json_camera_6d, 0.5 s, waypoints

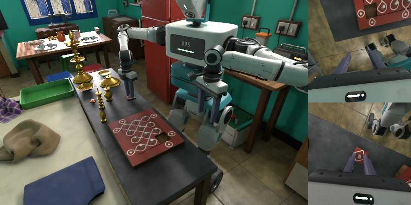R -153 -50 1207, 5 84 55, 70 36 -62, 30. L 224 50 799, 5 84 55, -45 -47 76, 70. Base. Camera 634, -5 -84 -55
{"right": {"position": [-0.153, -0.050, 1.207], "rotation": [0.711, -0.414, 0.568, 0.701, 0.360, -0.615], "gripper": 0.030}, "left": {"position": [0.224, 0.050, 0.799], "rotation": [-0.893, 0.282, -0.350, -0.447, -0.471, 0.760], "gripper": 0.070}, "base": [0.000, 0.000, 0.000]}

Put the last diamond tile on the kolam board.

{"right": {"position": [-0.154, -0.051, 1.206], "rotation": [0.711, -0.413, 0.569, 0.701, 0.360, -0.616], "gripper": 0.009}, "left": {"position": [0.224, 0.050, 0.799], "rotation": [-0.893, 0.282, -0.350, -0.447, -0.471, 0.760], "gripper": 0.070}, "base": [0.000, 0.000, 0.000]}
